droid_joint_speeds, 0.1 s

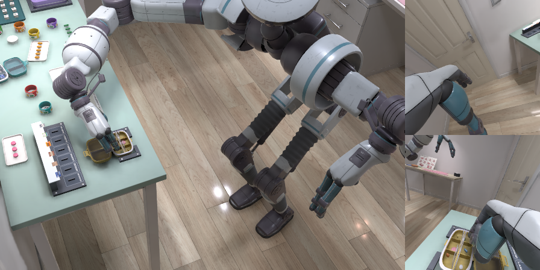R joints 112 56 -81 99 128 -58 -40, 696 -142 838, -25 30 -92, 30 93 22, 0, tips 30 54 100, 26 59 153, 8 54 93. L joints -10 71 92 132 94 -98 24, 421 511 1088, 0 0 -100, -100 0 0, 119, tips 21 14 152, 30 -130 154, 6 -130 154. Torso joints 287. Base. Camera 1146 823 2066, -44 -50 -74, -79 62 4

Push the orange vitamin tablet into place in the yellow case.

[-0.12, 0.02, 0.01, 0.03, 0.00, 0.06, -0.08, 1.00, 0.000, 0.000, 0.000, 0.000, 0.000, 0.000, 0.000, 0.000, 0.000, 0.00, 0.00, 0.00, 0.00, 0.00, 0.00, 0.00, 0.00, 0.000, 0.000, 0.000, 0.000, 0.000, 0.000, 0.000, 0.000, 0.000, 0.000, 0.000, 0.000, 0.00]
